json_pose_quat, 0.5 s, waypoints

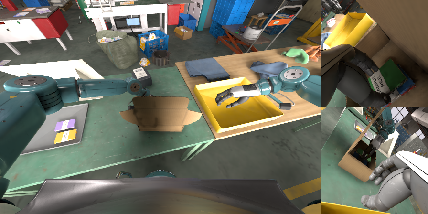R 440 -303 969, 4 26 -97, 17 95 26, 35, tips 15 22 124, 21 72 125, 4 72 125. L 459 18 860, 0 0 -100, 1 100 0, 50, tips 15 -11 124, 21 -76 125, 4 -77 126. Base. Head 0 54. Camera 133 0 1378, 58 0 -81, 0 -100 0
{"right": {"position": [0.440, -0.303, 0.969], "rotation": [0.011, 0.090, 0.987, 0.131], "gripper": 0.035, "thumb": [0.015, 0.022, 0.124], "index": [0.021, 0.072, 0.125], "middle": [0.004, 0.072, 0.125]}, "left": {"position": [0.459, 0.018, 0.860], "rotation": [0.002, -0.007, -1.000, 0.001], "gripper": 0.050, "thumb": [0.015, -0.011, 0.124], "index": [0.021, -0.076, 0.125], "middle": [0.004, -0.077, 0.126]}, "base": [0.000, 0.000, 0.000], "head": [0.001, 0.950]}

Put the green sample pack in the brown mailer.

{"right": {"position": [0.439, -0.302, 0.968], "rotation": [0.012, 0.092, 0.987, 0.129], "index": [0.021, 0.072, 0.126]}, "left": {"position": [0.457, 0.016, 0.836], "rotation": [0.000, -0.007, -1.000, 0.001], "gripper": 0.025, "thumb": [0.015, -0.024, 0.123], "index": [0.021, -0.069, 0.124], "middle": [0.004, -0.072, 0.125]}, "head": [-0.001, 0.949]}
